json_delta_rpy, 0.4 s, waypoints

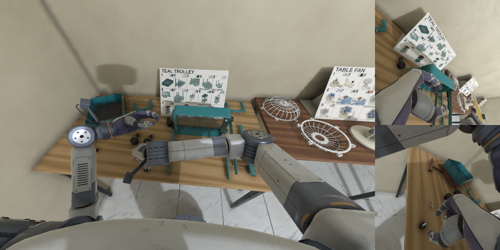R 349 219 83, -1 7 -100, 56 83 5, 22, tips 15 21 125, 15 73 125, 6 43 75, -10 40 66, -21 39 59. L 440 162 270, 0 -100 0, -94 0 34, 34, tips 15 -23 124, 23 -71 125, 6 -71 125, -10 -40 66, -22 -39 60. Base. Head 5 49. Camera 128 7 618, 65 5 -76, 8 -100 0

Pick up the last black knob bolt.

{"right": {"position": {"x": -2.8, "y": 11.1, "z": -27.1}, "rotation": {"roll": -1.4, "pitch": -2.3, "yaw": 3.5}, "thumb": {"thumb_x": -0.1, "thumb_y": 0.1, "thumb_z": 0.0}, "index": {"index_x": -0.2, "index_y": -0.1, "index_z": 0.1}, "middle": {"middle_x": -0.1, "middle_y": 0.2, "middle_z": -0.5}, "ring": {"ring_x": -0.1, "ring_y": 0.0, "ring_z": -0.5}, "little": {"little_x": -0.2, "little_y": 0.1, "little_z": -0.7}}, "left": {"position": {"x": -0.1, "y": -0.1, "z": 0.0}, "thumb": {"thumb_x": 0.1, "thumb_y": 0.2, "thumb_z": 0.0}, "index": {"index_x": -0.1, "index_y": 0.3, "index_z": 0.2}, "middle": {"middle_x": 0.8, "middle_y": 0.2, "middle_z": -0.1}, "ring": {"ring_x": -0.3, "ring_y": 0.1, "ring_z": 0.4}, "little": {"little_x": 0.5, "little_y": -0.1, "little_z": -0.5}}, "base": {"forward": 0.0, "left": -0.1, "turn_left": 0.0}, "head": {"pan": 0.1, "tilt": 0.0}}
